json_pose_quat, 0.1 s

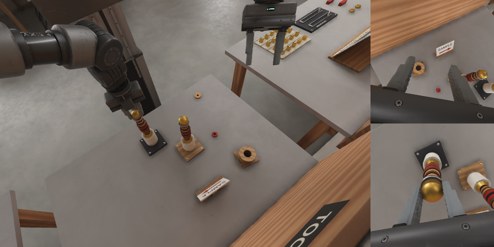R 358 -110 253, 0 0 -100, 18 98 0, 33. L 580 221 436, 53 -47 -71, -67 -74 0, 55. Base. Camera 788 -123 756, -48 22 -85, 57 81 -11
{"right": {"position": [0.358, -0.110, 0.253], "rotation": [0.002, -0.088, -0.996, 0.001], "gripper": 0.033}, "left": {"position": [0.580, 0.221, 0.436], "rotation": [0.135, 0.863, -0.331, 0.356], "gripper": 0.055}, "base": [0.000, 0.000, 0.000]}

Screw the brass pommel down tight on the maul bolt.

{"right": {"position": [0.359, -0.111, 0.251], "rotation": [0.002, -0.314, -0.950, 0.001], "gripper": 0.000}, "left": {"position": [0.580, 0.221, 0.435]}}
